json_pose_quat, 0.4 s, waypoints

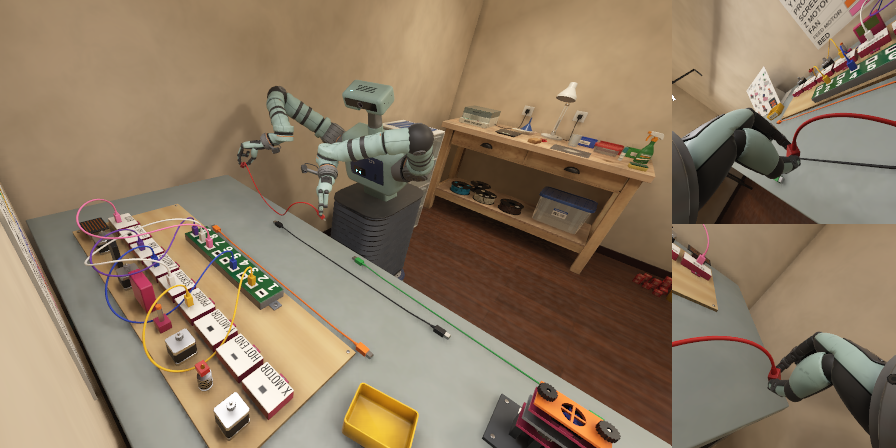R 604 -284 112, 27 -23 -93, 66 -67 35, 4, tips 13 27 104, 15 50 105, 5 38 53. L 633 179 111, 26 23 -94, -65 -68 -35, 5, tips 13 -26 104, 13 -50 105, 6 -38 53. Base. Camera 1245 729 565, -67 -53 -51, -67 73 12
{"right": {"position": [0.604, -0.284, 0.112], "rotation": [0.161, 0.909, 0.375, 0.083], "gripper": 0.004, "thumb": [0.013, 0.027, 0.104], "index": [0.015, 0.050, 0.105], "middle": [0.005, 0.038, 0.053]}, "left": {"position": [0.633, 0.179, 0.111], "rotation": [0.159, -0.913, 0.368, -0.079], "gripper": 0.005, "thumb": [0.013, -0.026, 0.104], "index": [0.013, -0.050, 0.105], "middle": [0.006, -0.038, 0.053]}, "base": [0.000, 0.000, 0.000]}

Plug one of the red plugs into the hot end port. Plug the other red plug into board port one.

{"right": {"position": [0.593, -0.252, 0.135], "rotation": [0.093, 0.946, 0.219, 0.221], "gripper": 0.000, "thumb": [0.016, 0.041, 0.100], "index": [0.016, 0.036, 0.100], "middle": [0.005, 0.037, 0.053]}, "left": {"position": [0.634, 0.166, 0.134], "rotation": [0.092, -0.948, 0.214, -0.215], "gripper": 0.000, "thumb": [0.014, -0.039, 0.100], "index": [0.015, -0.038, 0.101], "middle": [0.006, -0.037, 0.053]}}
